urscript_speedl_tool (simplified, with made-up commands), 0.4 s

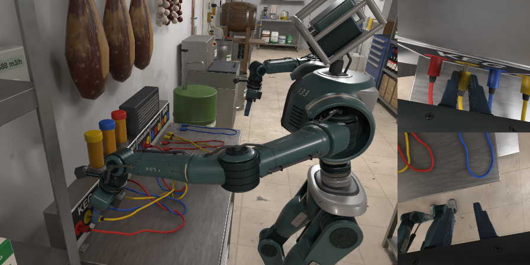R 242 507 1357, -14 99 2, 18 1 98, 32. L -270 580 686, -42 90 8, 19 0 98, 16. Base. Camera 647, 1 42 91, 100 -3 0

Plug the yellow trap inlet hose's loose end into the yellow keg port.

right: speedl(in_tool([0.000, 0.000, 0.000, 0.00, 0.00, 0.00]), a=5)
right: rq_move(180)
left: speedl(in_tool([0.012, 0.000, 0.005, 0.00, 0.00, 0.00]), a=5)
left: rq_move(254)
set_base([0.000, 0.000, 0.000])
